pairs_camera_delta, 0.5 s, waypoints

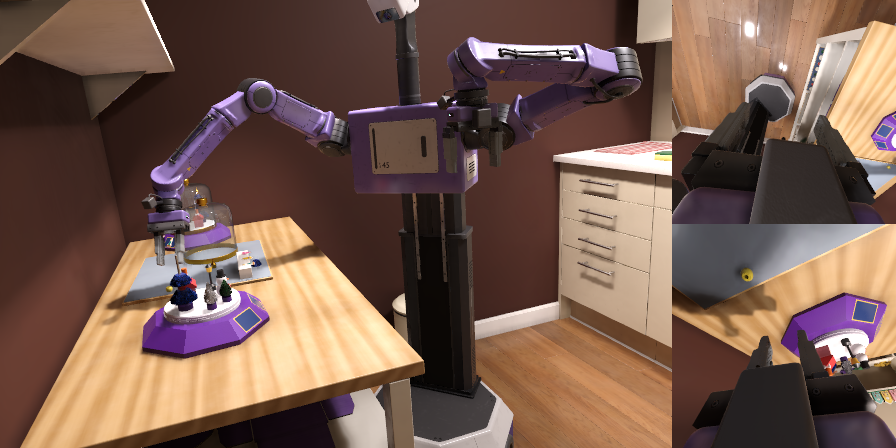R -425 92 1223, 10 98 -19, 99 -10 -1, 38. L 294 -129 1021, 10 96 24, -96 16 -25, 94. Base. Camera 459, -10 -96 -24

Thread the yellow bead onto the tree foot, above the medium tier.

R: position x=-35 y=+41 z=+59 rotation rx=+0.1 ry=+0.0 rz=+0.1 | L: position x=+0 y=+0 z=+0 rotation rx=+0.0 ry=+0.0 rz=-0.1 | base forward=+0 left=+0 turn_left=+0.0
